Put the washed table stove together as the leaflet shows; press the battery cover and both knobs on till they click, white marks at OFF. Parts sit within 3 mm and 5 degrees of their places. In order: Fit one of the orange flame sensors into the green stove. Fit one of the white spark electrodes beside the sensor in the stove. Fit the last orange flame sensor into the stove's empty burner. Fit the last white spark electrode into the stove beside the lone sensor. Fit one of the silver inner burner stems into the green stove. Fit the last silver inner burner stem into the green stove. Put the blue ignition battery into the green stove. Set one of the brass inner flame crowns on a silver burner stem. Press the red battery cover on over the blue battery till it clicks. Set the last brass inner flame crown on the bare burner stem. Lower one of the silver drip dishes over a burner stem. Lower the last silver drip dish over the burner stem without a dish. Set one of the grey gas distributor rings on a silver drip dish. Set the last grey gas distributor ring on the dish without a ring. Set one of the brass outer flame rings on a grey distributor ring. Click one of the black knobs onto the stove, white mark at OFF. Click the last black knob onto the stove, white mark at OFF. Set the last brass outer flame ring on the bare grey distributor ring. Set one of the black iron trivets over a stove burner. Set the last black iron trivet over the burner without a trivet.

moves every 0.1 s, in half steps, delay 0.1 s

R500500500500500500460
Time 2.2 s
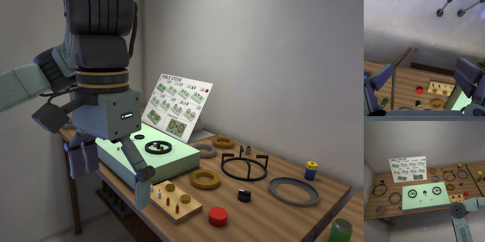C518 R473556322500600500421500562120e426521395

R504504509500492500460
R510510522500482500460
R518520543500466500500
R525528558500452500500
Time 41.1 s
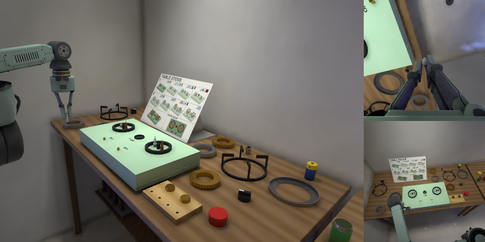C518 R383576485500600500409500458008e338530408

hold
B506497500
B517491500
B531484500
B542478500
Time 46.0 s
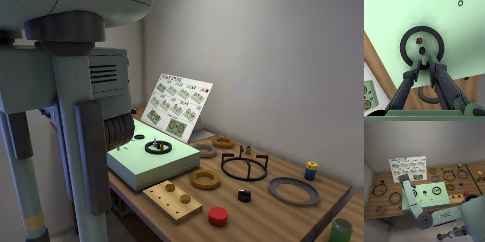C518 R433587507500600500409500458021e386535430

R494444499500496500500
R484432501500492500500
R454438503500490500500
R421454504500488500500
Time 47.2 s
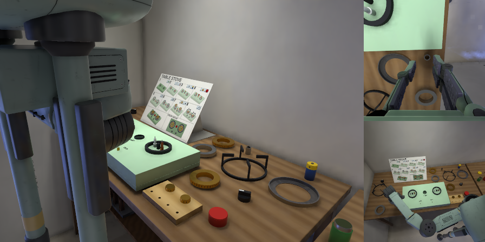C518 R393585510500600500421500438036e380534421

R494534501
R498520500
hold
hold
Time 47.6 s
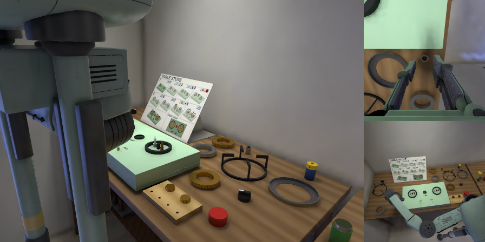C518 R391591510500600500423500437036e379538421

hold
R498518502
R499538504502498500500
R499550504
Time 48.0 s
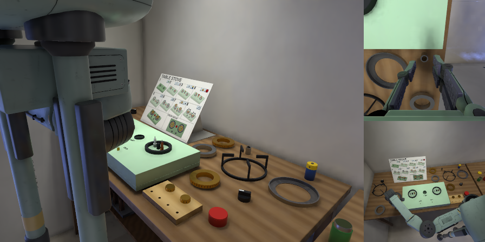C518 R391593510500600500423500436036e378539421

R498546502
R498536500500500500500
R500528500
R500522500
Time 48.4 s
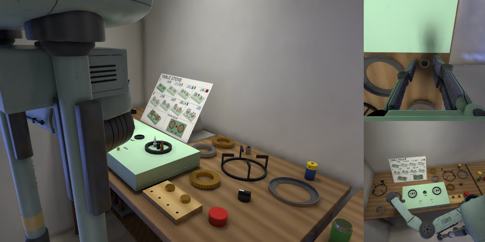C518 R391602510500600500423500436036e378544421

R500522500
R500518500
R500510500
R500504500
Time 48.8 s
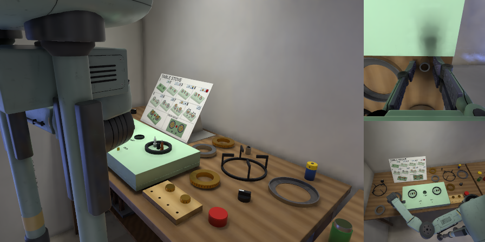C518 R391606510500600500423500436036e378546421

hold
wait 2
R500500500500500500463
hold
hold
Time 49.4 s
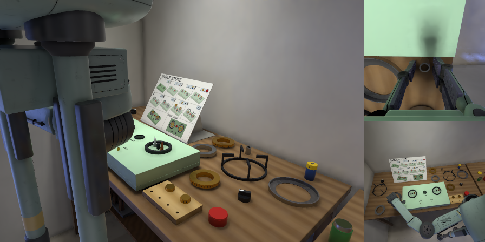C518 R391607510500600500423500436035e378546421

hold
hold
hold
hold
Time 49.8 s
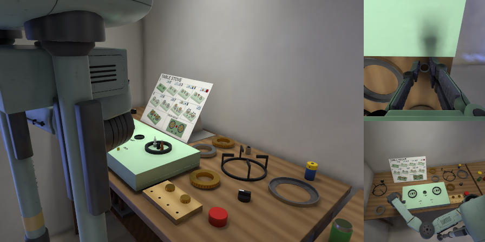C518 R391607510500600500423500436020e378546421

hold
R500492500
R500476500
R500456500
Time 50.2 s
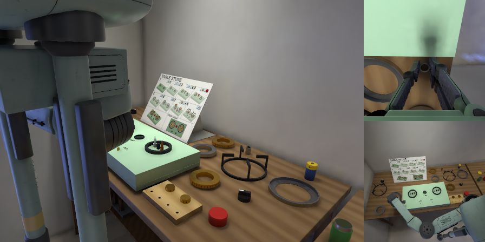C518 R391606510500600500423500436020e378546420

R500438500
R500420500
R500404500
R502396500
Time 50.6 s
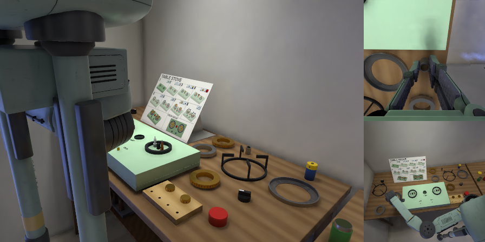C518 R391591510500600501423500436019e379537421

R508396499
R520398496
R535404493
R555422490
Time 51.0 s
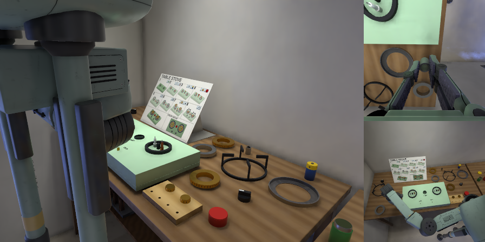C518 R393572510500600501423500436019e381529421

R579442487
R594472482
R600494481
R600514481
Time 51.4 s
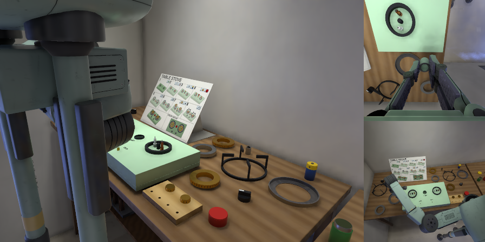C518 R410560507499600501423500436020e385522423

R600528481
R592542483
R579554485
R559558489
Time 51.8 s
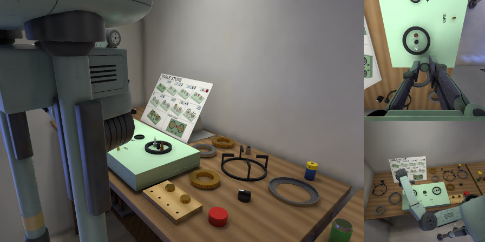C518 R430566503499600500423500436020e386524426

R535556493
R516542497
R506526499
R500512500
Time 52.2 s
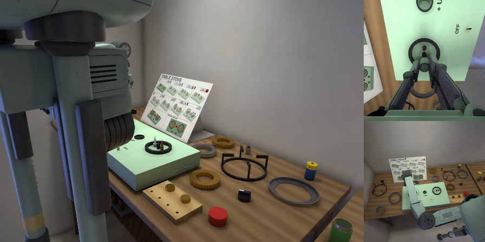C518 R437576502500600500423500436020e386527428

hold
hold
hold
R500518500
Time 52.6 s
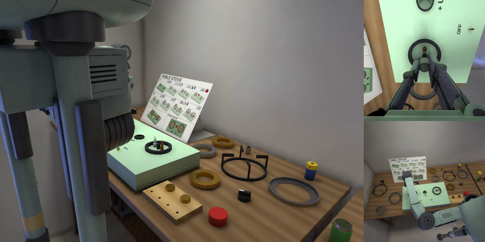C518 R437577502500600500423500436019e386528427

R500534500
R500536500
R500522500
R500514500
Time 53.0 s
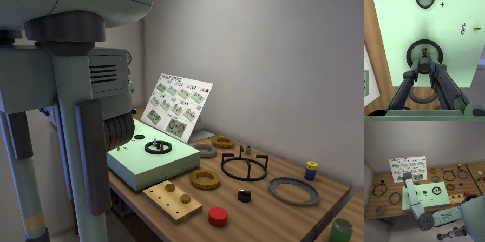C518 R437583502500600500423500436019e385531428

R500514500
R500518500
R500520500
R500520500
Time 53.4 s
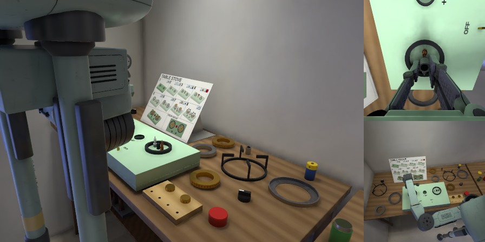C518 R437587502500600500423500436019e385532428

R500518500
R500512500
R500508500
hold
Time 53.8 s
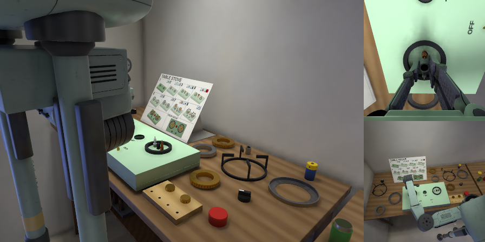C518 R437590502500600500423500436019e384534428

hold
hold
R500500500500500500511
hold
hold
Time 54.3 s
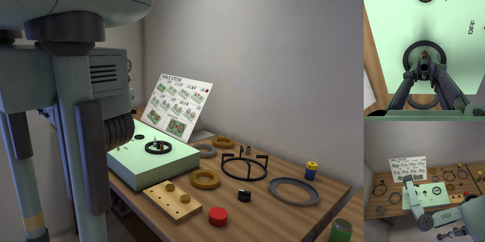C518 R437590502500600500423500436021e384534428

hold
hold
hold
R500484500500500500506
R502464500
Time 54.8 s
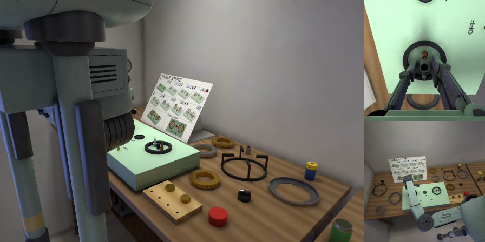C518 R437590502500600500423500436031e384534428

R512444498
R529434495
R559440491
R588454484
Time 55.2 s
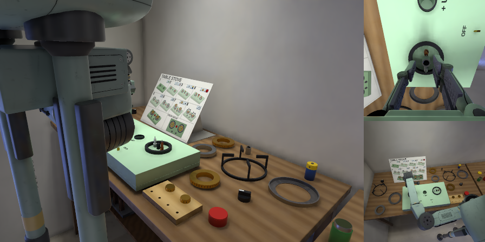C518 R441578501500600500423500436037e388527430

R604472481
R610484479
R612494479
R616498478
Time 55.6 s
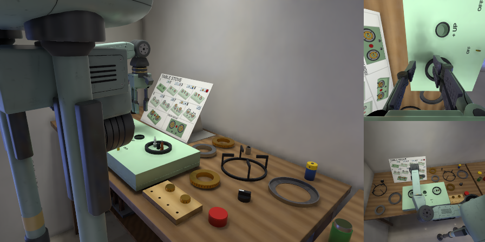C518 R463573497499600500423500436037e398523438

R612500479
R614500479
R614500479
R610500479500500498500
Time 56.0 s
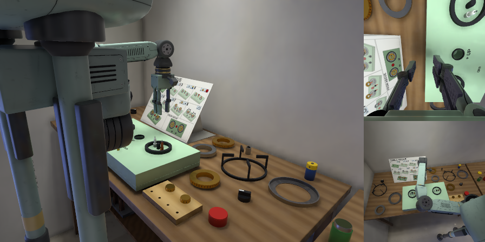C518 R484572493499600500423500436037e408522445

R612500479
R612500481
R614500479
R610500479
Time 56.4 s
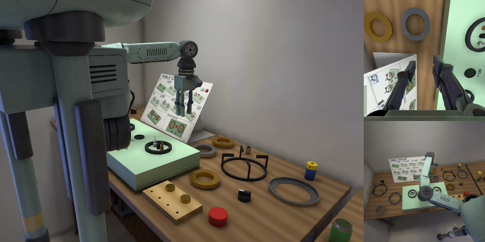C518 R507572489500600500423500436037e425520453

R614498479
R612500481
R612500479
R612502479
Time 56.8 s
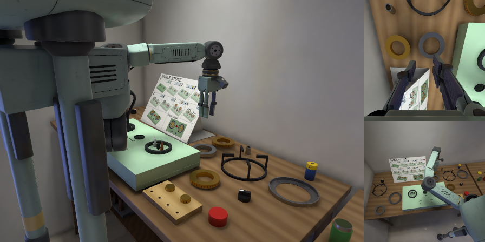C518 R534572484499600500423499436037e451520458

R612508479
R612516479
R606534480
R593552485
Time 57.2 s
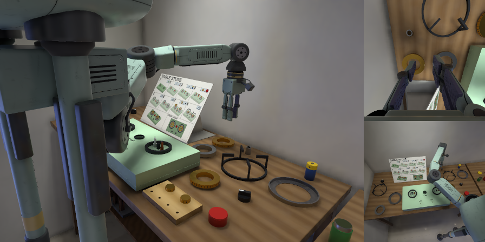C518 R557575479499600500423499436037e473523457

R571574489
R551586492
R526580497
R510562498
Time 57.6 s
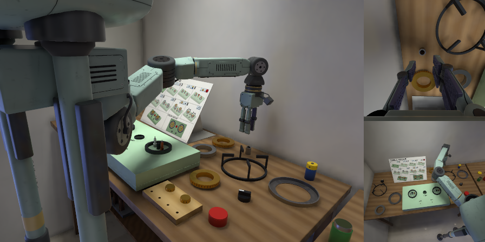C518 R571590477499600500423499436037e484532456

R502540500
R500520502
R500508502
hold
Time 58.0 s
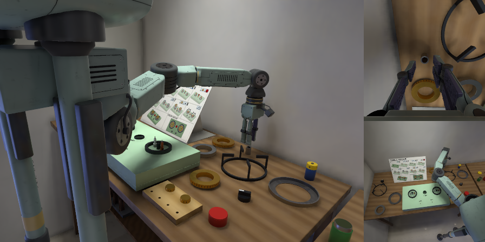C518 R572597477500600500423500436037e484534457

hold
hold
R500514500
R500528498
R500530498
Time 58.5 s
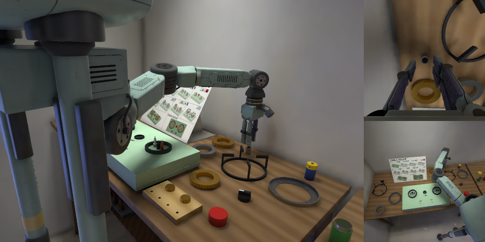C518 R572598477500600500423500436037e484535457

R500524498
R500522500
R500524500
R500518500
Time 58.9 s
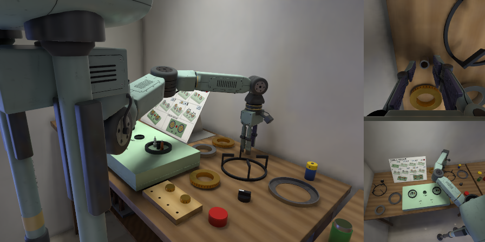C518 R572605476500600500423500436037e484538457

R500510500
R500504500
hold
hold
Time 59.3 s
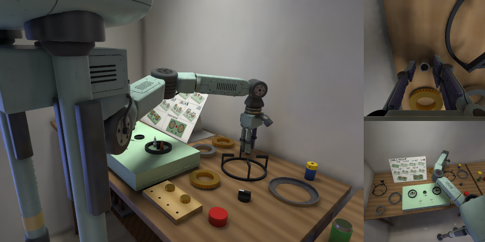C518 R572607476500600500423500436037e484539457

hold
R500498500500500500463
hold
hold
hold
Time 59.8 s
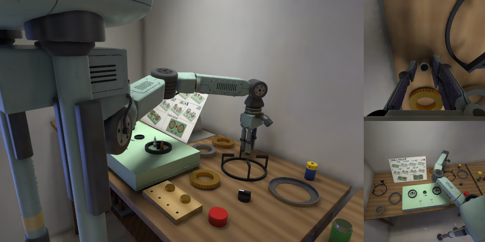C518 R572607476500600500423500436025e484539457

hold
hold
hold
hold
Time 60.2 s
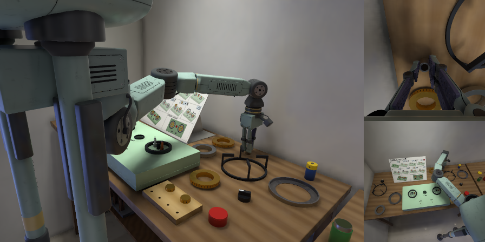C518 R572607476500600500423500436020e484539457

R500498500
R500486500
R496468499
R485448497
R472436491
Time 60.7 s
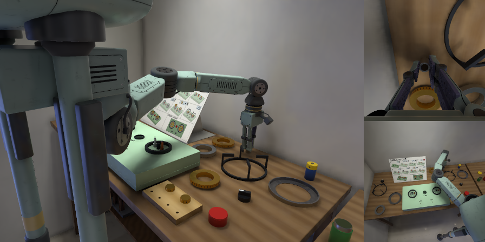C518 R572602476500600500423500436020e482536457

R448434485e446454506
R425440479e422452508
R408452474e406458507
R401464472
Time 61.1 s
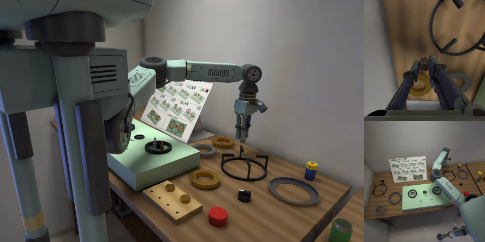C518 R560589473501600501423501436020e467526459

R399476470
R397480470
R396482468
R399484470
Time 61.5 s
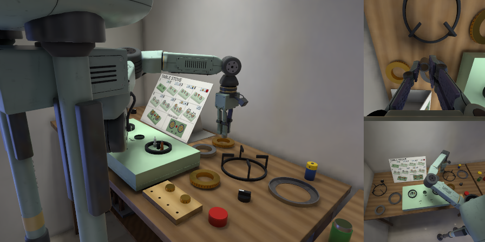C518 R538584467501600501423501436020e445521458

R396486468e399504484
R394484469e399524484
R397484470
R397486472
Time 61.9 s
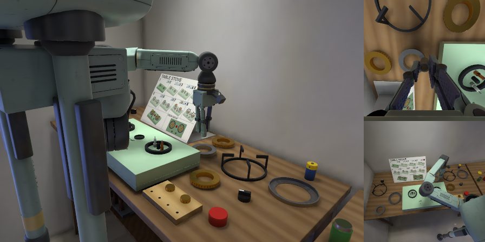C518 R520581461501600501423501436020e429522455

R397486470
R399486470
R401488472
R405490473
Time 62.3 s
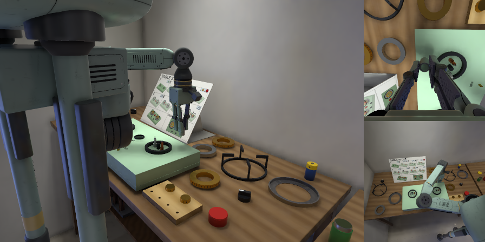C518 R498578455501600501423501436020e408523446

R425496477e432500443
R442502484e450494450
R466506492
R483508495
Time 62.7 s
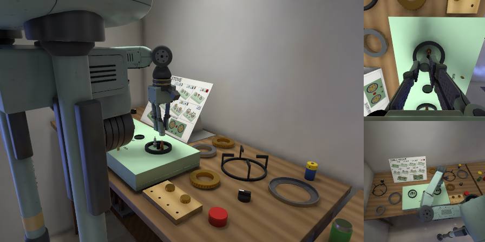C518 R482577450500600501423501436020e393524434

hold
hold
hold
R500518502
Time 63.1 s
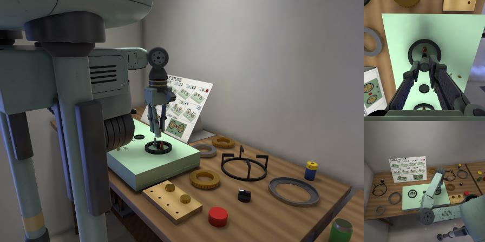C518 R480578449500600500423500436020e391525432

R498534502
R500532500
R500522500
R500514500
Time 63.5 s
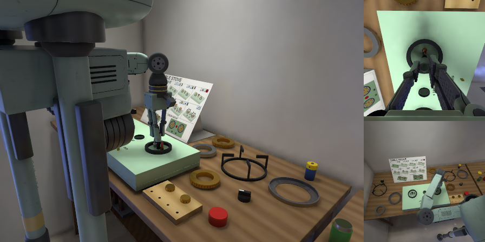C518 R480583450500600500423500436020e391527433

R500514500
R500518500
R500520500
R500520500
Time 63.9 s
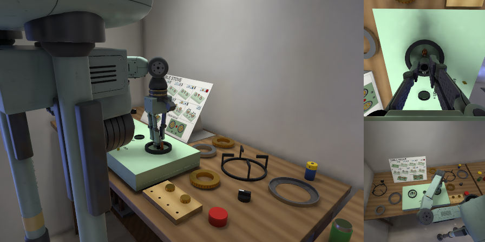C518 R480586450500600500423500436020e391528433

R500516500
R500512500
R500508500
hold
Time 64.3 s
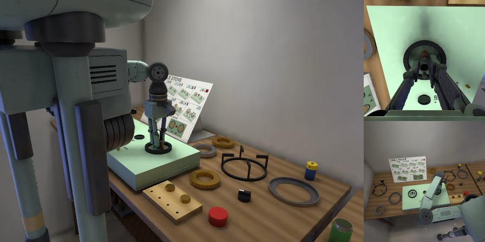C518 R480590450500600500423500436020e391530434

hold
R500502500500500500511
hold
hold
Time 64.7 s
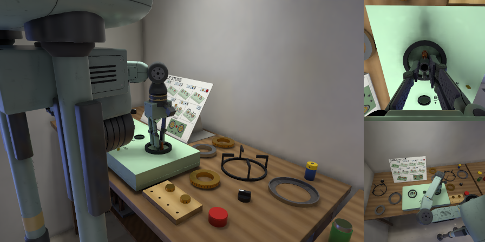C518 R480590450500600500423500436022e391530434

hold
hold
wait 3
R500484500500500500517
R502466500
